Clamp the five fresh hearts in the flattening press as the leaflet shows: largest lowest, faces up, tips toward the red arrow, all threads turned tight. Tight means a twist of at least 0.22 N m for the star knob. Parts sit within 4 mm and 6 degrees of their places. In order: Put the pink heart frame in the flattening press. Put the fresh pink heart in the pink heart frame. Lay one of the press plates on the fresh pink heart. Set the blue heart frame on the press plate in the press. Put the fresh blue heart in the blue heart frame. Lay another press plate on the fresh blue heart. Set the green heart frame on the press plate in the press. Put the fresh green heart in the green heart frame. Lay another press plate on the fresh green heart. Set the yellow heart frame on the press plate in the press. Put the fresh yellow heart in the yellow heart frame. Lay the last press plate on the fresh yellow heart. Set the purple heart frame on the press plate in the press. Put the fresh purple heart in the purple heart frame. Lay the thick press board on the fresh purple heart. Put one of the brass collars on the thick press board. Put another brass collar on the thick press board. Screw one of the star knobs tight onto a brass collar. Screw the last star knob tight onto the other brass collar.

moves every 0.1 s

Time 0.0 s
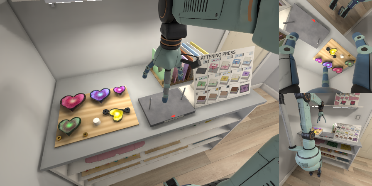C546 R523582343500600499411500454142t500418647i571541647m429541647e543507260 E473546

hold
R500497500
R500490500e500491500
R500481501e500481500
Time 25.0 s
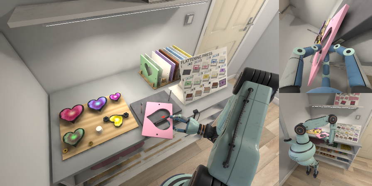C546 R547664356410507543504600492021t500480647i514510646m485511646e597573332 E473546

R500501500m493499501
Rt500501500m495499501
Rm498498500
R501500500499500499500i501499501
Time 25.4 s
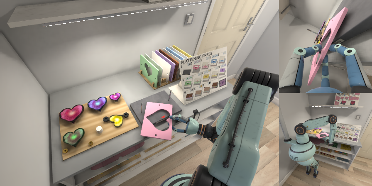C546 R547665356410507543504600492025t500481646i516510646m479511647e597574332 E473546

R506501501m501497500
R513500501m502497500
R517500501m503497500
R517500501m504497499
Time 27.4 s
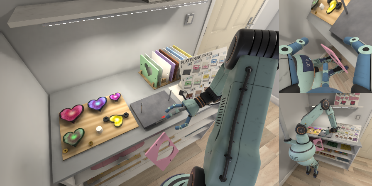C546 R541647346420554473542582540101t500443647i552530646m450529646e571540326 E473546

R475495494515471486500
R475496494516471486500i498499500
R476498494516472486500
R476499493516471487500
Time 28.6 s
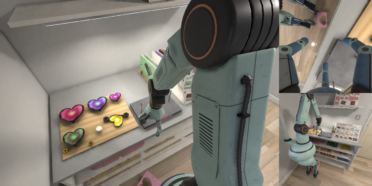C546 R518652339498599489466509593099t500443647i550529646m450529646e532517300 E473546

R497508498511484499500
R498504499506492499500
R499501500502498500500
hold
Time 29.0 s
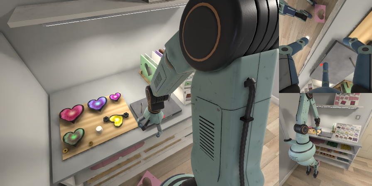C546 R517654339499600500452500588099t500443647i550529646m450529646e530516297 E473546

hold
E500502
E500519
E500547
E500573
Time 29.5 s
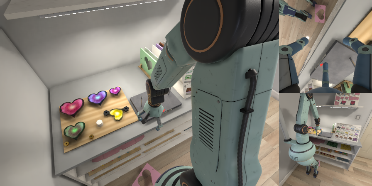C551 R517652340499600500452500588099t500443647i550529646m450529646e530514298 E473550

E500582
E500567
hold
hold
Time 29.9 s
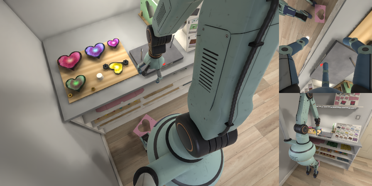C568 R517648345499600500452500588099t500443647i550529646m450529646e530510304 E473568

hold
hold
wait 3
E504500
E516499
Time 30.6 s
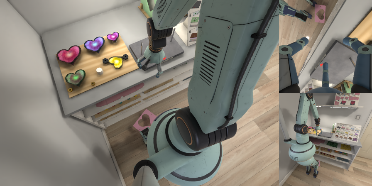C569 R518647345499600500452500588099t500443647i550529646m450529646e531509304 E473569

E536499
E560497
E585496
E608495
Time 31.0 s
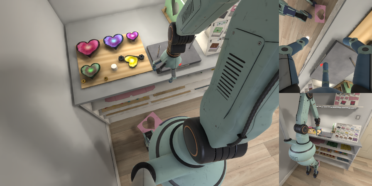C568 R541648339499600500473500596099t500443647i550529646m450529646e545509295 E486568

E629494
E646493
E661493
E671492
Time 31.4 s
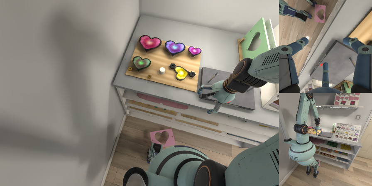C567 R592648297499600500533500594099t500443647i550529646m450529646e570510259 E521567

E677492
E677492
E675492
E668492
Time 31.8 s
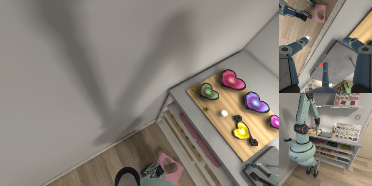C565 R608648214500600501590500544099t500443647i550529646m450529646e566510203 E566564

E657493
E642494
E624494
E602495
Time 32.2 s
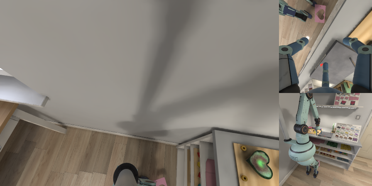C563 R573649153500600501598500480099t500443647i550529646m450529646e533511169 E603563

E578496
E552498
hold
hold
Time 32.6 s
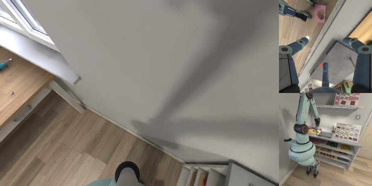C562 R548649136500600501589500455099t500443647i550529646m450529646e514511163 E619562

hold
hold
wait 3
E498500
E486500
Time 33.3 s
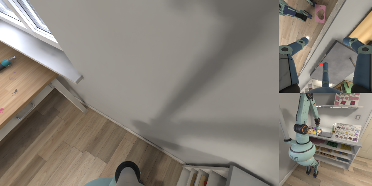C562 R546649135500600501588500453099t500443647i550529646m450529646e512511162 E620562

E466501
E442503
E417504
E394505
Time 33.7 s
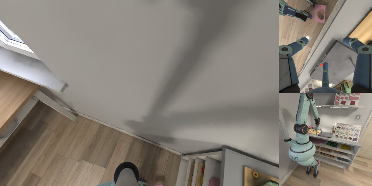C563 R566649147500600501596500472099t500443647i550529646m450529646e527511167 E608563

E373506
E355507
E341507
E330508
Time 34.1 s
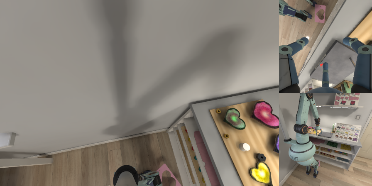C564 R604648200500600501595500532099t500443647i550529646m450529646e561510194 E573564

E323508
E321508
E324508
E332508
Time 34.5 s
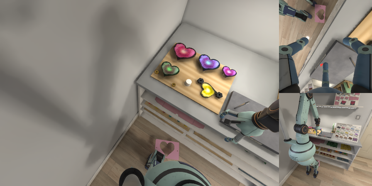C566 R599648284499600500545500589099t500443647i550529646m450529646e573510250 E528566

E343507
E356506
E374506
E395505
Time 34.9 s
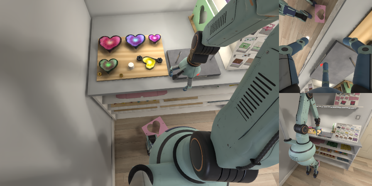C568 R549648335499600500481500598099t500443647i550529646m450529646e549510291 E491568

E419504
E445502
hold
hold
